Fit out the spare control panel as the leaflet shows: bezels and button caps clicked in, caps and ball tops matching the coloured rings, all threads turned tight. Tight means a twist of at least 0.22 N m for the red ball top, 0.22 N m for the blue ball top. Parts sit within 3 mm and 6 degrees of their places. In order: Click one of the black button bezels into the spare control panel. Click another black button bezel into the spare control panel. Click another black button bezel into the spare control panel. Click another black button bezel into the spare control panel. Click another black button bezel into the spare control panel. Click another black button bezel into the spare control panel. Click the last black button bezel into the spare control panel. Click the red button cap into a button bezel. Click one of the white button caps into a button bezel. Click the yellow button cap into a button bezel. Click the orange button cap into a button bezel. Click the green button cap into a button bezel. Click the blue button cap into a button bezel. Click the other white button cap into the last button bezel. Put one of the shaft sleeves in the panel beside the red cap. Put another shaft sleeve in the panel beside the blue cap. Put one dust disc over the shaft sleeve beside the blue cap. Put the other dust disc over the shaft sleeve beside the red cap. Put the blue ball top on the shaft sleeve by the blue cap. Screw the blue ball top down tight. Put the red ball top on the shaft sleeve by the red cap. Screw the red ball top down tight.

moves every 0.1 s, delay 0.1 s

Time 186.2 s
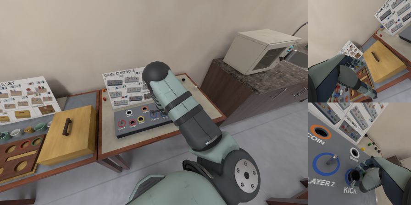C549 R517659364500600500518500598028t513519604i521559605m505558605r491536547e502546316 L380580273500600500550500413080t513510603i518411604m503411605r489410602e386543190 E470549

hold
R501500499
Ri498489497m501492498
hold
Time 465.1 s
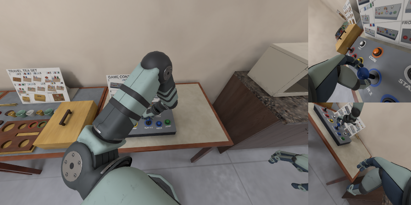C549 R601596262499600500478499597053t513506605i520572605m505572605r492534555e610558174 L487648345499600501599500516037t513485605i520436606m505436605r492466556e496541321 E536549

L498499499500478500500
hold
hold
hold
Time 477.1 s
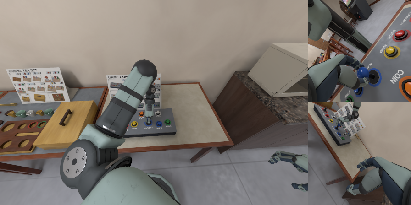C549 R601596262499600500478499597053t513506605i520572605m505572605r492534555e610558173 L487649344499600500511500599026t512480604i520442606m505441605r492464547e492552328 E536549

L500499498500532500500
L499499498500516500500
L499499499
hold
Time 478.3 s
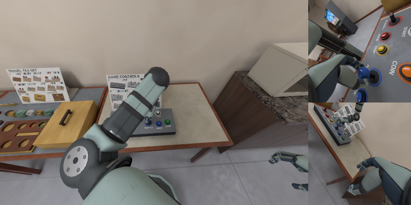C549 R601596262498600500478499597053t513506605i520572605m505572605r492534555e609558173 L487648345498600501517499599031t512483605i521439606m505439605r492464547e492552328 E536549

L498500500500445499500i499496500m500496500
L498500500500445500500m500498500
L499499499500445500500t500501500r500501504
L499499499500446499500t500499500r500502505
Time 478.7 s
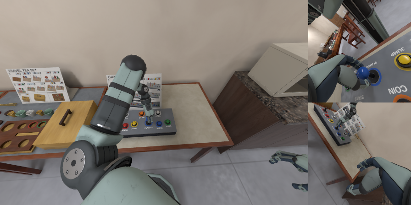C549 R601596262499600500478499597053t513506605i520572605m505572605r492534555e610558173 L488649345499600500440500580038t513486605i520435606m505436605r492464547e474546332 E536549

L499499499500445499500i500501500r500502505
L499499499500445500500r500501504
L499499499500445500500r500500503
L499500500501445500500
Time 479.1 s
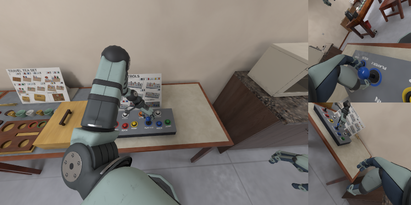C549 R601596262499600500477499597053t513506605i520572605m505572605r492534555e610558173 L488649344500600499401500512037t513485605i520436606m505436605r492467553e464538331 E536549

L499500500501446500500
L499499499500447500500r500500501
L498499499500448500500
L499499500501456500500e531492491
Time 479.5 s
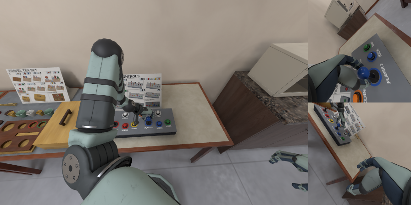C549 R601596262499600500478499597053t513506605i520572605m505572605r492534555e610558174 L488649344501600498422500438037t513485605i520436606m505436605r492466555e466534328 E536549

L500499500501465500500e528492490
L500499500501470500500e529493488
L499499500500471500500e535496486
L499499500500471500500e547500481
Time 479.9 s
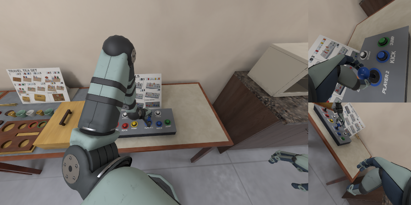C549 R601596262499600500478499597053t513506605i520572605m505572605r492534555e610558174 L487649344501600500463500407037t513485605i520436606m505436605r492466555e478532323 E536549

L499500499500471500500
L499500499500470501500e548508477
L499500500500466501500e531507484
L498499501501458500500
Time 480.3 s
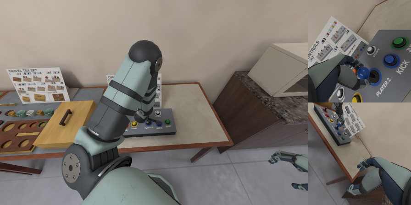C549 R601596262499600500478499597053t513506605i520572605m505572605r492534555e609558174 L487649344500600500505500400037t513485605i520436606m505436605r492466555e496534315 E536549

L497499501501450500500e521506487
L498499500501446500500
L499500500500444500500
L499501500500444500500
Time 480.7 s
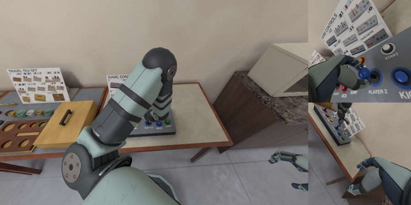C549 R601596262499600500478499597053t513506605i520572605m505572605r492534555e610558174 L487648345500600501570501428037t513485605i520436606m505436605r492466555e501536313 E536549

L499500499500444500500e495511513
L499500499499445500500
L498500499499447500500
L498500499500454500500
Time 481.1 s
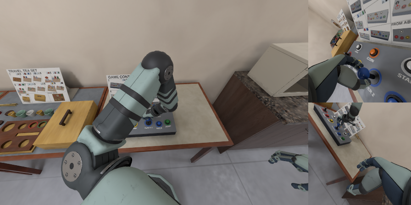C549 R601596262499600500478499597053t513506605i520572605m505572605r492534555e609558174 L487649345500600501600500491037t513485605i520436606m505436605r492466555e499539317 E536549

L498500500500465500500
L499500499499481500500
L499499499
hold
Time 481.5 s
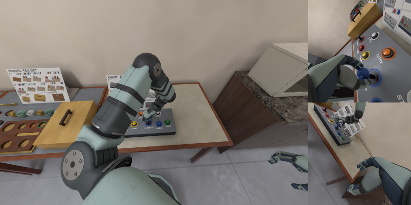C549 R601596262499600500478499597053t513506605i520572605m505572605r492534555e610558173 L488649344499600500591501542037t513485605i520436606m505436605r492466555e492544324 E536549

hold
L498500500500504500500t500497500i500504500m500503500
L498500500500508500500t500495500i500507500m500505500
L499500499500513499500t500495500i500507500m500505500
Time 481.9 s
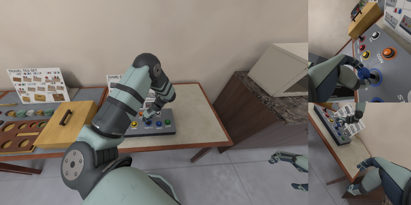C549 R601596262499600500478499597053t513506605i520572605m505572605r492534555e610558173 L487649344499600500592501539034t513484605i520438606m505438605r492466555e493543324 E536549

L499500499500519499500t499500500i500507500m500505500
L499500499500534500500t499496499i500504499m500502499
L499500499501547500500t500487497i499508498m500505498r500500498
L499500499501554500500t501477494i498511497m500508497
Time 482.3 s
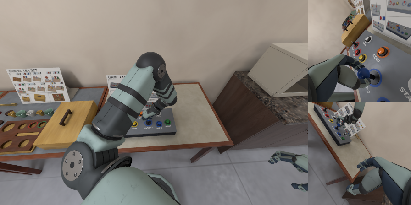C549 R601596262499600500478499597053t513506605i520572605m505572605r492534555e610558173 L487649344499600501600501501029t514483605i520442606m505441605r492466555e499539317 E536549

L499499499500556500500t501476493i498513496m500510497r500500497
L498499499500556500500t500476493i498514496
L498499500500555500500m500511496r500500498
L498499500500556500500r500500498
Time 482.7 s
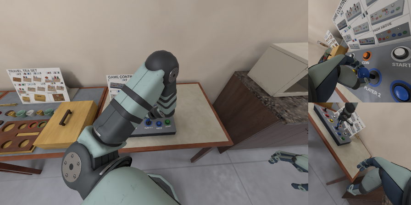C549 R601596262498600500478499597053t513506605i520572605m505572605r492534555e609558174 L487649345500600501571501429027t514481604i520442606m505441605r492466552e503536311 E536549

L498499499500554500500r500500498
L498499499500546500500e476495517
L497500499500536500500r500500498e476494515
L497500499499531499500e475494514
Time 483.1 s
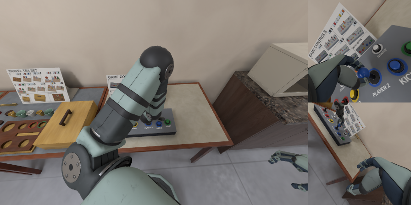C549 R601596262499600500477499597053t513506605i520572605m505572605r492534555e610558173 L487649345500600500507500400027t514481604i520442606m505442605r492466550e496534315 E536549

L497499499500530500500e464495519
L497499499500529500500r500499498
L497499500500528500500
L497499500500528499500
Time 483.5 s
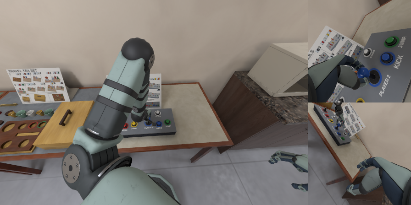C549 R601596262498600500478499597053t513506605i520572605m505572605r492534555e609558173 L487649344500600500465500406027t514481604i520442606m505441605r492466548e476532324 E536549

L497500500500531499500e454507515
L498500500499540500500r499499499e467509510
L498499500500548500500
L498499500500553499500
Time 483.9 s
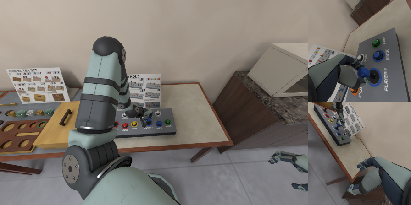C549 R601596262499600501478499597053t513506605i520572605m505572605r492534555e610558174 L488649344500600499423499436027t514481604i520442606m505441605r491465547e460535329 E536549

L498499500500555499500e498511506
L498499500500557500500e515514507
L499499500500556500500
L499499500500556500500
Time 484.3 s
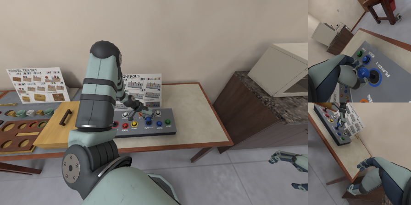C549 R601596262499600500478499597053t513506605i520572605m505572605r492534555e610558173 L488649344500600499400500500027t514481604i520442606m505441605r491464547e462538331 E536549

L498499500500556500500
L499499500500556500500
L499499500500556500500
L499499500500556500500
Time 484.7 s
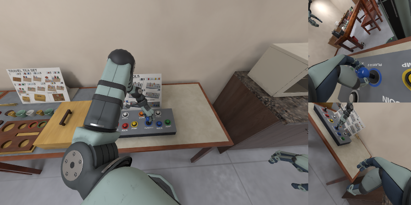C549 R601596262499600500478499597053t513506605i520572605m505572605r492534555e610558173 L488649344500600500438500579027t514481604i520442606m505441605r491464547e476547333 E536549

L499499500500556500500
L499499500500556501500
L499499499500554501500
L499499499500548500500
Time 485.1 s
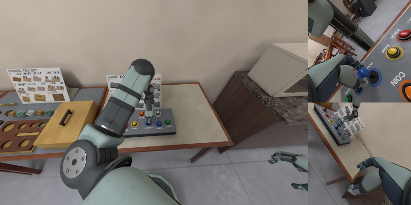C549 R601596262499600500478499597053t513506605i520572605m505572605r492534555e610558173 L488649344499600500514500599027t514481604i520442606m505441605r491464547e496553326 E536549

L499499499500537500500
L499499499500521500500
hold
hold
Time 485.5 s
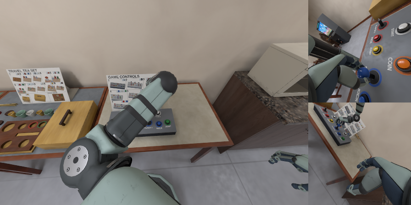C549 R601596262499600500478499597053t513506605i520572605m505572605r492534555e609558173 L487649345499600501555500583027t514481605i520442606m505442605r491464547e507556319 E536549

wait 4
L499499498
hold
hold
L500498499500497500500t499483496i499510497m500507498
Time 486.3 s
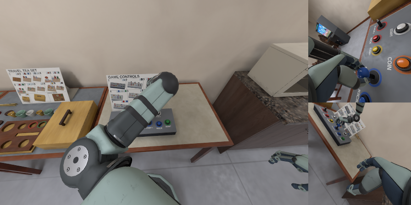C549 R601596262499600500478499597053t513506605i520572605m505572605r492534555e610558173 L487649344499600500555500583027t514481605i520442606m505442605r491464547e507556318 E536549

L500498499500493500500t500495499i500503499m500502499
L500499499500487500500t500501500i500499500m499500500
L500499499500481500500m500499500
L499499500501467500500t500501500i499499500
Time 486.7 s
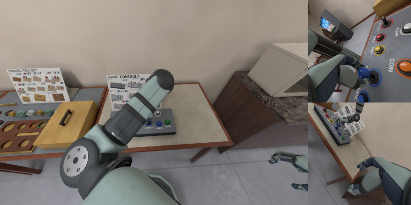C549 R601596262499600500478499597053t513506605i520572605m505572605r492534555e610558173 L488649344499600500543500590030t514483605i521441606m505440605r491464547e504555321 E536549

L499499500501452500500i499499500m500499500
L498499500500446499500t501503500i499497500m500497500
L497499500500445499500t500504500i499494500m500495500r500501503
L498499500500445500500t500502500i500495499m500496500r500501504
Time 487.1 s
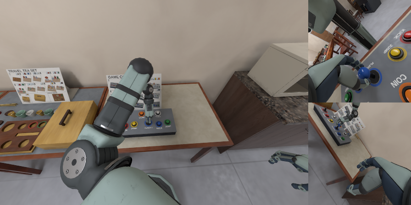C549 R601596262499600500478499597053t513506605i520572605m505572605r492534555e610558173 L488649344499600500478499597034t514485605i520438606m505438605r491464547e486550330 E536549

L499499499500444500500t499500500i500498499m500499500r501501504
L499500499500445499500r501501505
L498500499500445499500t499499500i500501500r500501505
L498499500500445500500i500501500
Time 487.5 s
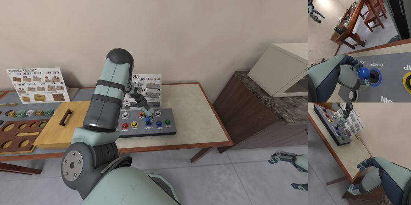C549 R601596262499600500478499597053t513506605i520572605m505572605r492534555e610558173 L488649344500600499414500550038t513486605i520435605m505436605r492466552e469543333 E536549

L499499500500446500500r500500502
L499499499500446500500
L499499499500445500500
L499499499501445500500
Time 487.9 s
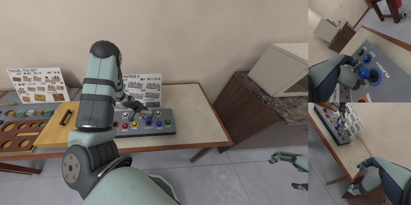C549 R601596262499600500478499597053t513506605i520572605m505572605r492534555e610558174 L488649344501600498407500463037t513486605i520436605m505436605r492466555e460536330 E536549

L499500499501448500500
L499500500501456501500e531493492
L499500500500465501500e529493490
L500499500500470500500e530493489
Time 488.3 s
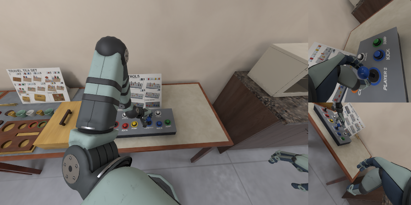C549 R601596262499600500478499597053t513506605i520572605m505572605r492534555e610558174 L487649344500600499448499414037t513486605i520436605m505436605r492466555e469533327 E536549

L499499499501471500500e536496487
L499499499501471500500e542500486
L499499500500471500500e541505486
L499499501500470500500e540506485
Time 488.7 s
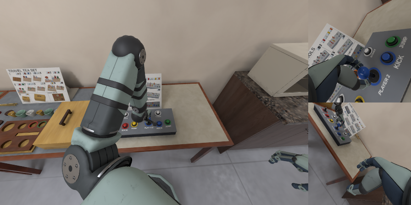C549 R601596262499600500478499597053t513506605i520572605m505572605r492534555e610558174 L487649344501600499483500401037t513486605i520436605m505436605r492466555e481532323 E536549

L499499501501467500500
L499500500501459500500
L499500499500452500500
L499500499500447500500
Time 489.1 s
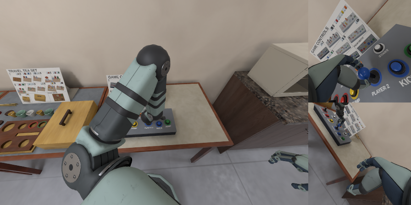C549 R601596262499600500478499597053t513506605i520572605m505572605r492534555e609558174 L487649344500600500544500410037t513486605i520436605m505436605r492466555e499535314 E536549

L498500500500445500500
L498500500500444500500
L499500500500445500500
L499500500500444500500
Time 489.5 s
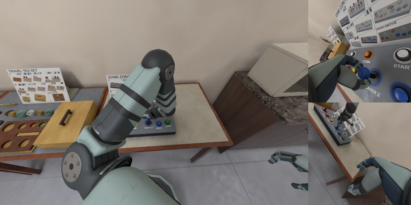C549 R601596262499600500478499597053t513506605i520572605m505572605r492534555e610558174 L487649345500600502595500470037t513486605i520436605m505436605r492466555e499538316 E536549

L499500499499446500500
L499499499499453500500
L498499499500464500500
L498500499500480500500
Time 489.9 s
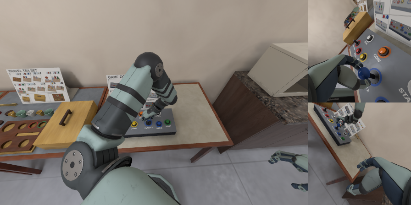C549 R601596262499600500478499597053t513506605i520572605m505572605r492534555e610558173 L488648344499600501595500531037t513486605i520436605m505436605r492466555e493542323 E536549

hold
hold
Lt500499500
L499500500500504500500t500496500i500504500m500504500
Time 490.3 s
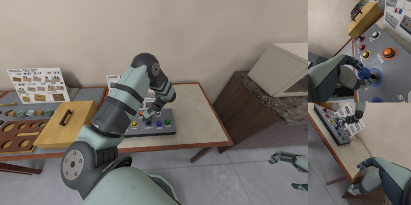C549 R601596262499600500478499597053t513506605i520572605m505572605r492534555e610558173 L488649344499600501591500542037t513486605i520436605m505436605r492466555e491544325 E536549

L499500500500508500500t500495500i500505500m500505500
L499500499500513500500t500495500i500505500m500505500
L498500499500519500500t500498500i500502500m500505500
L498500499500533499500t500494499i500502500m500502499
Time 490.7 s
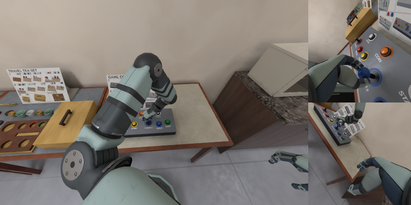C549 R601596262499600500478499597053t513506605i520572605m505572605r492534555e610558173 L488649344499600501597501524030t513483605i520439605m505441606r492466555e494542323 E536549

L499500500500547499500t500485497i499506499m500505498r500500498e521487476
L499500500500554500500t501477493i499510497m500508496
L498499500500555500500t501477493i499512497m500510496r500500497
L498499500500555500500t501477493i499513497m500511496
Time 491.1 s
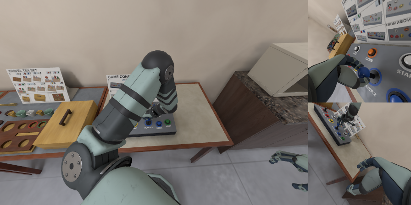C549 R601596262499600500478499597053t513506605i520572605m505572605r492534555e609558174 L487649344500600501588500453027t513480604i520439605m505441605r492466553e501537314 E536549

L498499500500556500500r500500498
L498499500500555500500r500500498
L499499500500554499500r500500498
L499499500500544499500
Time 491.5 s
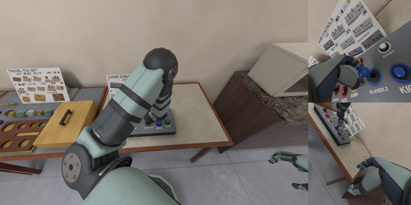C549 R601596262499600500478499597053t513506605i520572605m505572605r492534555e609558174 L487649344500600500528500404027t513480605i521440605m506441605r492466551e499534313 E536549

L499499499500536499500r500500498e475495516
L499500499500531499500e476495513
L499500499500529500500e469496516
L499499499500529500500r500499499e461498519
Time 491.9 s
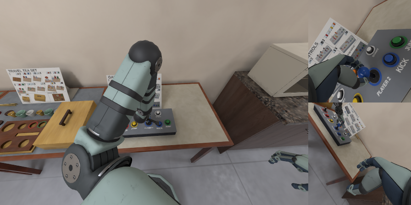C549 R601596262499600500477499597053t513506605i520572605m505572605r492534555e610558173 L487649344500600500485500401027t513480605i521440605m506441605r492466549e492533318 E536549

L499500499500529499500e460502520
L499499499500529499500
L500499499499532499500e457506516
L500500499499539499500m499512496r500499499e464508514
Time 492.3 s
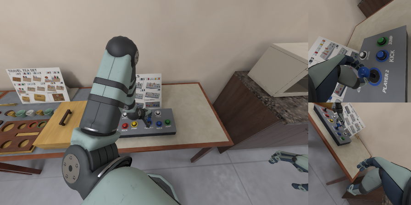C549 R601596262499600500478499597053t513506605i520572605m505572605r492534555e610558173 L487649344500600500446500416027t513480605i521440605m506441605r492465548e475533325 E536549

L500499499500545499500
L500499499500551500500
L500499499500554500500
L500499499500555500500
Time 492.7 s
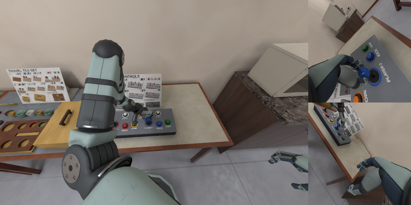C549 R601596262499600500477499597053t513506605i520572605m505572605r492534555e610558173 L488649344500600499402500479027t512480605i521440605m504441605r492464547e463537330 E536549

L500499499500555500500
L500499498500555500500
L500499498500555500500
L500499498500556500500
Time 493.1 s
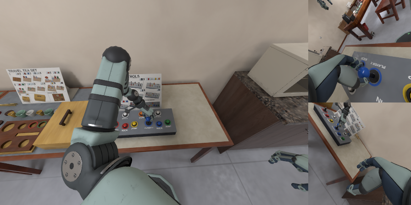C549 R601596262499600500478499597053t513506605i520572605m505572605r492534555e610558173 L488649344500600500412500547026t513480605i521440605m504442605r492464547e467542332 E536549

L500499498500556500500
L499499498500555500500
L499499497500555501500
L499499497500554501500
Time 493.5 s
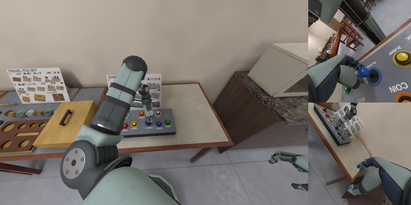C549 R601596262499600500478499597053t513506605i520572605m505572605r492534555e610558173 L488649344500600500474500597027t513480605i521440605m504442605r492464547e480549332 E536549

L499499498500553500500
L498499498500547500500
L498499498500538500500
L499499498500522500500m501510497r500499500
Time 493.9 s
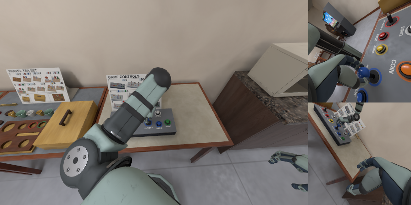C549 R601596262499600500478499597053t513506605i520572605m505572605r492534555e609558173 L487649344499600501550500587027t513481605i521440605m504442605r492464547e505556320 E536549

hold
L498499499
L498499499500499500500
L498499499
